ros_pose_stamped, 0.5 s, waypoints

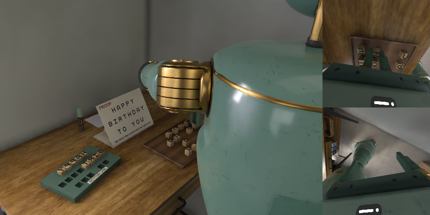R 273 -309 317, 0 0 -100, 0 -100 0, 110. L 539 166 36, 0 0 -100, -67 -75 0, 19. Base. Camera -517 249 643, 89 6 -46, 8 -100 3
right_pose: {position: {x: 0.2728, y: -0.3095, z: 0.3166}, orientation: {x: 1.000, y: -0.001, z: 0.001, w: 0.000}}
right_gripper: {position: 0.1100}
left_pose: {position: {x: 0.5391, y: 0.1662, z: 0.0364}, orientation: {x: -0.934, y: 0.356, z: 0.000, w: 0.001}}
left_gripper: {position: 0.0188}
base: {forward: 0.0000, left: 0.0000, turn_left: 0.000}

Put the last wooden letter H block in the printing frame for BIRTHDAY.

right_pose: {position: {x: 0.2724, y: -0.3092, z: 0.3168}, orientation: {x: 1.000, y: -0.001, z: 0.001, w: 0.000}}
left_pose: {position: {x: 0.5007, y: 0.2107, z: 0.0840}, orientation: {x: -0.940, y: 0.340, z: -0.002, w: 0.003}}
left_gripper: {position: 0.0000}
